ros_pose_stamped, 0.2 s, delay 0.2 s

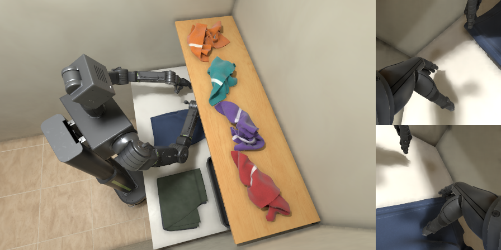R 594 -70 67, 0 0 -100, 98 21 0, 81, tips 12 -10 103, 18 89 104, 3 90 105, -10 90 102, -24 88 86. L 595 114 66, 0 0 -100, -98 22 0, 81, tips 12 11 103, 18 -89 104, 3 -89 105, -11 -90 102, -24 -88 86. Base. Camera 71 -467 1256, 29 27 -92, 78 -62 6
right_pose: {position: {x: 0.5945, y: -0.0695, z: 0.0672}, orientation: {x: -0.630, y: -0.777, z: 0.001, w: 0.000}}
right_gripper: {position: 0.0806}
right_thumb: {thumb_x: 0.0124, thumb_y: -0.0102, thumb_z: 0.1032}
right_index: {index_x: 0.0179, index_y: 0.0892, index_z: 0.1042}
right_middle: {middle_x: 0.0033, middle_y: 0.0895, middle_z: 0.1049}
right_ring: {ring_x: -0.0105, ring_y: 0.0904, ring_z: 0.1023}
right_little: {little_x: -0.0236, little_y: 0.0878, little_z: 0.0857}
left_pose: {position: {x: 0.5954, y: 0.1137, z: 0.0664}, orientation: {x: -0.625, y: 0.780, z: 0.002, w: 0.001}}
left_gripper: {position: 0.0806}
left_thumb: {thumb_x: 0.0125, thumb_y: 0.0108, thumb_z: 0.1030}
left_index: {index_x: 0.0177, index_y: -0.0887, index_z: 0.1044}
left_middle: {middle_x: 0.0030, middle_y: -0.0890, middle_z: 0.1053}
left_ring: {ring_x: -0.0106, ring_y: -0.0904, ring_z: 0.1020}
left_little: {little_x: -0.0237, little_y: -0.0876, little_z: 0.0859}
base: {forward: 0.0000, left: 0.0000, turn_left: 0.000}

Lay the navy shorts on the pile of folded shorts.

right_pose: {position: {x: 0.5958, y: -0.0709, z: 0.0667}, orientation: {x: -0.630, y: -0.777, z: 0.002, w: 0.000}}
right_thumb: {thumb_x: 0.0124, thumb_y: -0.0105, thumb_z: 0.1037}
right_index: {index_x: 0.0178, index_y: 0.0888, index_z: 0.1045}
right_middle: {middle_x: 0.0033, middle_y: 0.0897, middle_z: 0.1053}
right_ring: {ring_x: -0.0104, ring_y: 0.0903, ring_z: 0.1023}
right_little: {little_x: -0.0235, little_y: 0.0882, little_z: 0.0861}
left_pose: {position: {x: 0.5964, y: 0.1122, z: 0.0663}, orientation: {x: -0.625, y: 0.781, z: 0.002, w: 0.001}}
left_thumb: {thumb_x: 0.0125, thumb_y: 0.0110, thumb_z: 0.1036}
left_index: {index_x: 0.0177, index_y: -0.0889, index_z: 0.1044}
left_middle: {middle_x: 0.0030, middle_y: -0.0886, middle_z: 0.1052}
left_ring: {ring_x: -0.0105, ring_y: -0.0898, ring_z: 0.1017}
left_little: {little_x: -0.0232, little_y: -0.0868, little_z: 0.0862}
base: {forward: -0.0048, left: 0.0044, turn_left: -0.016}
